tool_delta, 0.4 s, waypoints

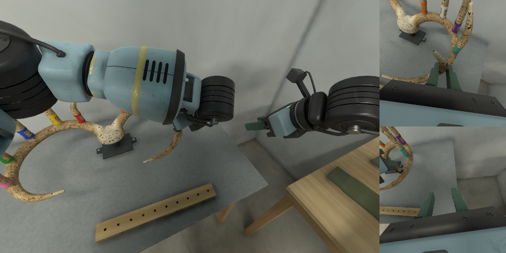R 190 306 311, -36 74 57, 85 0 53, 41. L -35 327 349, -41 74 54, 79 0 61, 18. Base. Head 0 46. Camera 537, 0 72 70, 100 0 0

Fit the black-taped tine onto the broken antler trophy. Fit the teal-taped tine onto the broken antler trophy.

R500500500 L495500506500500500483 B500500500
